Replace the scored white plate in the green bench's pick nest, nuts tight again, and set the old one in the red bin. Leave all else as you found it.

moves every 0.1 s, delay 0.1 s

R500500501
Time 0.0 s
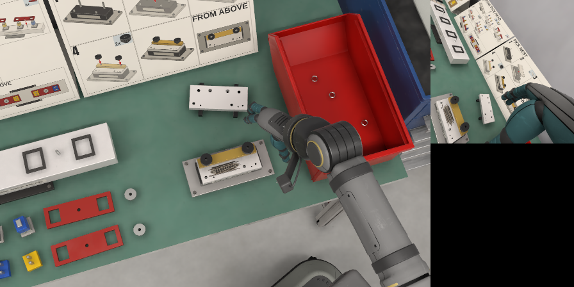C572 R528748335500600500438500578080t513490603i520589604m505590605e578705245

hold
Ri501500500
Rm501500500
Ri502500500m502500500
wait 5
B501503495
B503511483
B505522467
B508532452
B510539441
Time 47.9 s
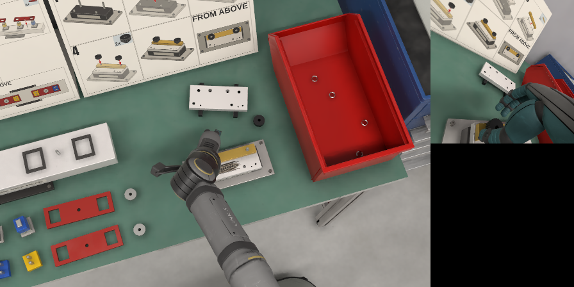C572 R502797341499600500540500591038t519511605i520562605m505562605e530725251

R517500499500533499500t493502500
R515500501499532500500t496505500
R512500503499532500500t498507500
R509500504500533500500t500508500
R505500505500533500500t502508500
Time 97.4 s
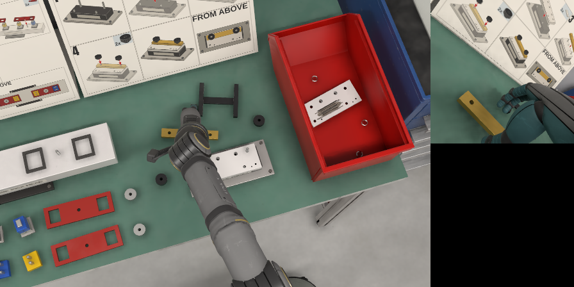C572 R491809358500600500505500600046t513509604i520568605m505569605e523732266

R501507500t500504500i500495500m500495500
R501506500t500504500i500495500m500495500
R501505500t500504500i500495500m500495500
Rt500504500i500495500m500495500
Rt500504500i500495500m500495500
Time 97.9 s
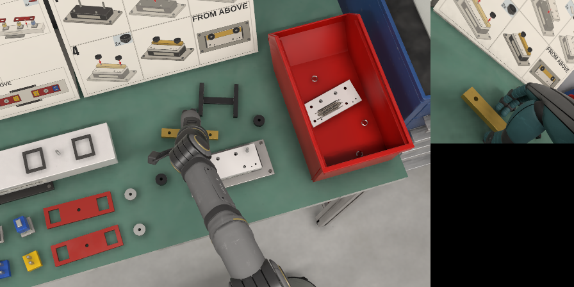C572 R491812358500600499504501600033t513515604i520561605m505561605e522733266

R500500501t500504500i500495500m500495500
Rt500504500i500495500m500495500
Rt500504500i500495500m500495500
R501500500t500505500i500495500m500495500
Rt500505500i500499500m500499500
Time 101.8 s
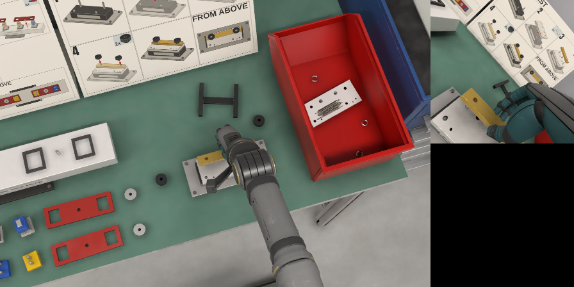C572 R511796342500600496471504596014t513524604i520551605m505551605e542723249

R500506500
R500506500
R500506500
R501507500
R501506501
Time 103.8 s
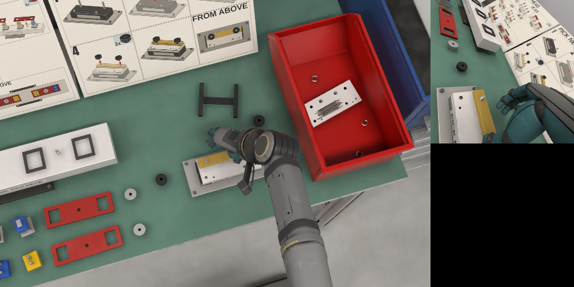C572 R510795342502600498419503559043t512511605i520567606m506567605e542724255

R457492486501463501500
R443496481500473501500
R436500479500481501500
R436508479500485501500
R442517482500488501500
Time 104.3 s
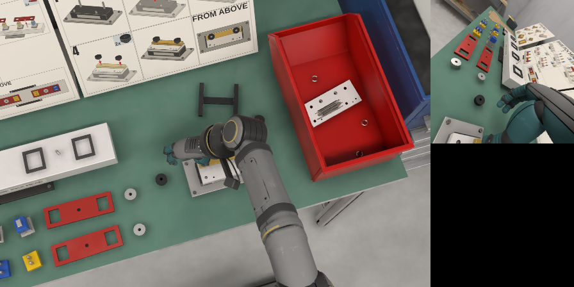C572 R488792335501600500401501514046t512509605i520569606m506569605e538727262

R461528488
R481534494500497500500
R495526498
R500513500
hold
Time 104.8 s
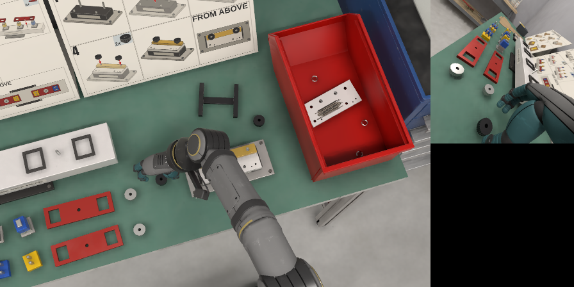C572 R475804331501600500400501505046t512509605i520569606m506569605e533730266

hold
R501500500
R501501500t500504500i500497500m500497500
R501509500t500506500i500495500m500495500
R501517501m500495500
R501520501t500505500i500495500m500495500
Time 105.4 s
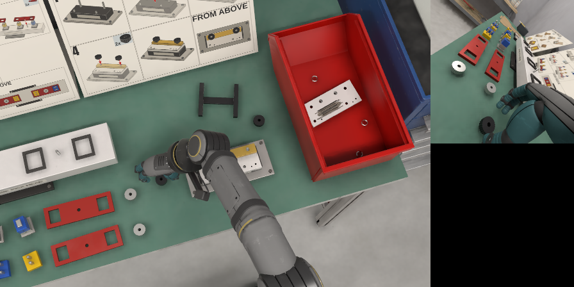C572 R476806331501600500400501505040t513513605i520566606m506565605e533730267

R501517501t500504500i500494500m500495500
R501511500t500504500i500494500m500495500
Rt500504500i500494500m500495500
Rt500504500i500494500m500495500
Rt500505500i500493500m500495500
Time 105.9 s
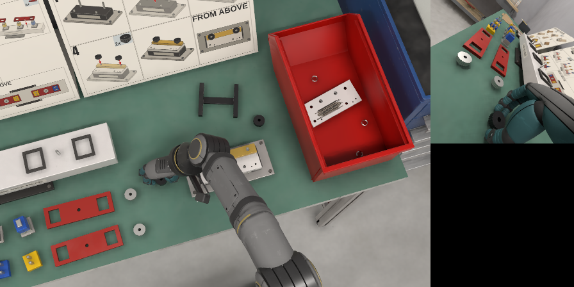C572 R476812331501600500400501505026t513519605i520558606m505558605e533731269

Rt500505500i500493500m500495500
Rt500501500i500493500m500495500
Rt500504499i499497499m500498499
Rt501512497i499494498m500496498
Rt502521494i498492497m499494497
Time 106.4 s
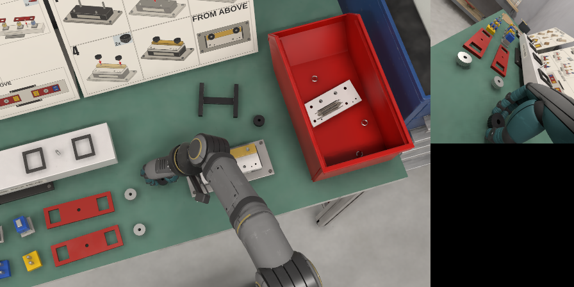C572 R476812331501600500400501505020t513520605i520552606m506554605e533731269

Rt502521493i498491496m499493496
Rt502521493i498489496m499491496
Rt502520494
R500497500
R500494501500498500500i498488496
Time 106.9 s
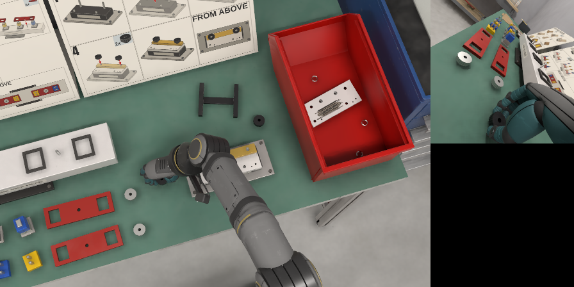C572 R476812331501600500400501505017t513523604i520553606m504554605e533731269

R501487501500488500500
R501481501500476500500
R501474500500465501500
R501469500499458500500
R503467501499454500500
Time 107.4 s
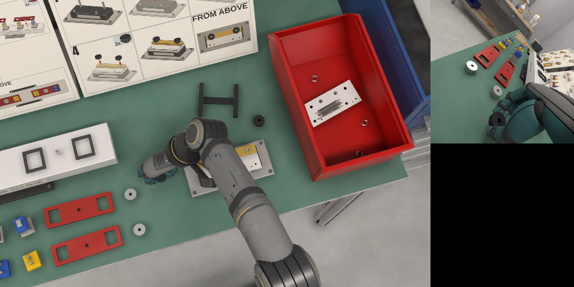C572 R476804331500600501403501475017t513523604i520552606m504554605e532733272

R507467503500453500500
R519471506500454500500
R531476509500458500500
R545485513499466499500
R553493515499475499500
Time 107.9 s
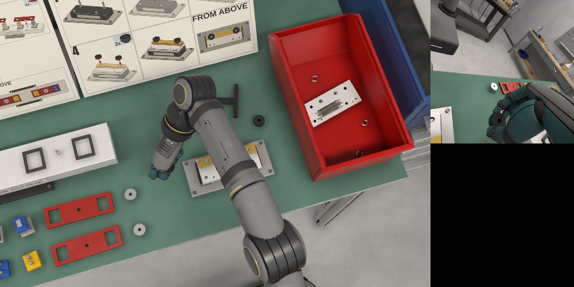C572 R485790334500600501445501416017t513523604i520552606m504554605e529746286

R550502514499483500500
R541506511500488500500
R525506506500493500500
hold
R503501501
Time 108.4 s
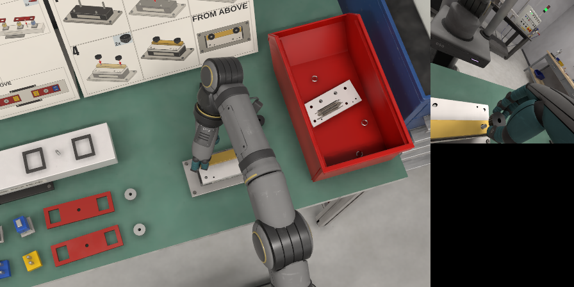C572 R500792338499600501461500408017t513523604i520552606m504554605e533749290

hold
R500500500500500499500
hold
hold
R500501500
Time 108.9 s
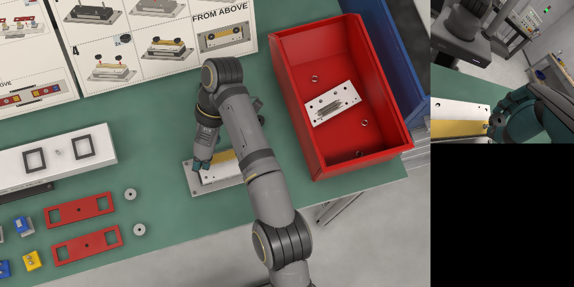C572 R501792338500600501461501408017t513523604i520552606m504554605e533749290

R500504500t501520493m501492497
R501506500e497499498
R501506500
R500506500
R500506501501500501500
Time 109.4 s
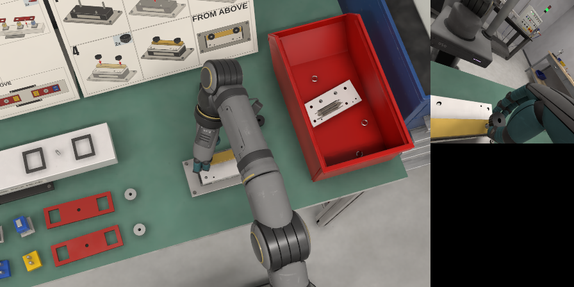C572 R500794338500600501461501408018t512523604i520552606m506554605e532749289

R501507500
R501506500
R501506500
R500505500
hold
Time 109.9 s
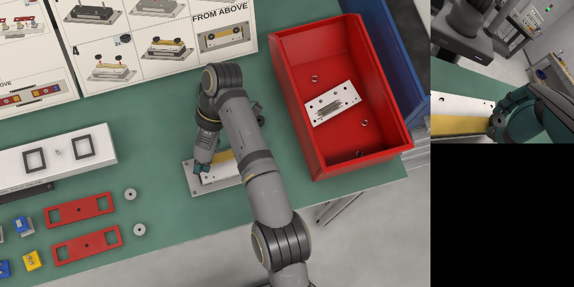C572 R500797338500600501461501408018t512523604i520552606m506554605e532748289

R500499500
hold
hold
Rt503520494
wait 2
R501500500500502500500
R500500501499520500500
R500500501498541500500
R500500501499557500500
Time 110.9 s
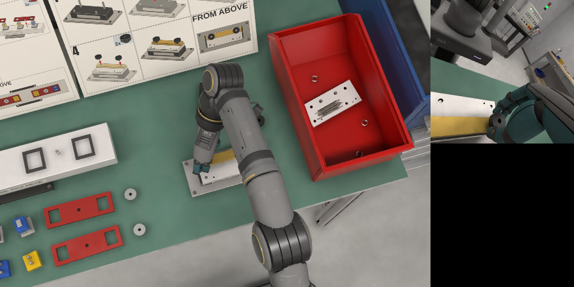C572 R500797338500600501455501410018t512522604i520552606m506554605e533747288

R500500500499563500500t504520493
R500500500500564500500
R500500501500564501500
R500500501500564501500
R500500501500564500500
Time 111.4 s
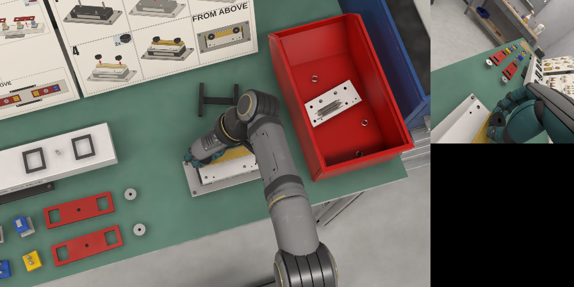C572 R500797338500600500402500482018t512522604i520552606m506554605e540732272

R500500501500564500500
R501500501500563500500
R501500501501557500500
R501500501501550500500
R500500500501544500500
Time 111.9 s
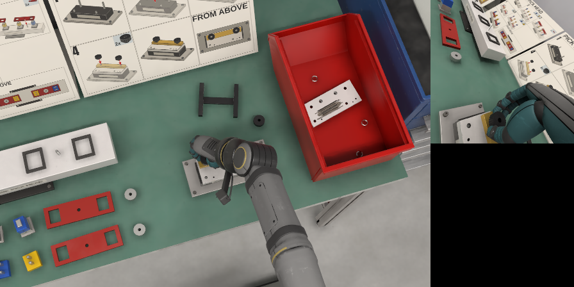C572 R500797339500600499430501571018t513523604i520553606m506554605e541723252

R500500501500541500500
R500500501500541500500
R500500501500541499500
R500500501501547499500
R501500502501555498500
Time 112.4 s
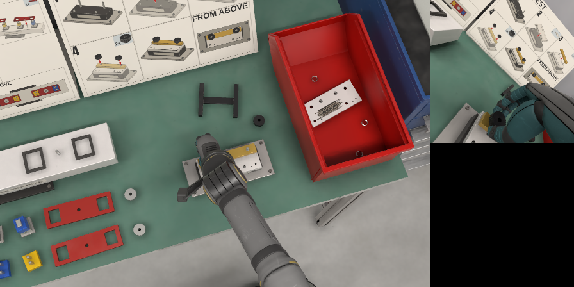C572 R500797339498600499488501599018t512523604i520553606m506555605e540723248

R501500502501562498500
R501500502501564498500
R501500501500565499500
R502500501500565499500
R501500501500565499500
